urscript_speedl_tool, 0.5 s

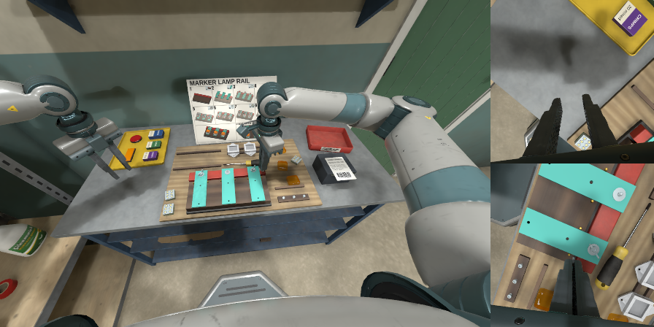R 67 467 392, 0 100 0, -35 0 94, 2. L -416 430 341, 0 100 0, 53 0 85, 33. Base. Camera 577, 0 76 66, 100 0 0

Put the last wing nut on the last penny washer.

speedl(in_tool([0.139, 0.096, -0.001, -0.01, 0.00, -1.87]), a=5) # right
rq_move(255) # right
speedl(in_tool([0.001, 0.000, 0.000, 0.00, 0.00, 0.00]), a=5) # left
rq_move(189) # left
set_base([0.000, 0.000, 0.000])
